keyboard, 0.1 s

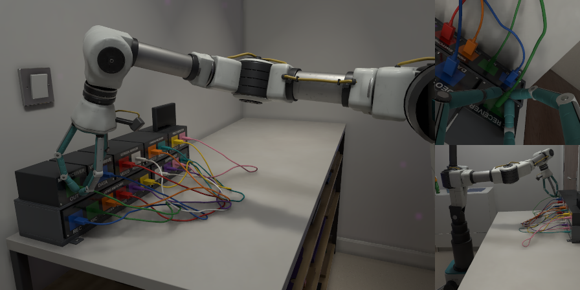R -292 271 698, -32 94 14, -31 4 -95, 11, tips 0 -16 198, 9 6 198, -6 7 198. Base. Camera 393, 0 25 97, 100 1 0

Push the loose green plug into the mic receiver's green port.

> d4 r8 z8 thumb 0 -5 1 index 6 3 1 middle -8 4 1
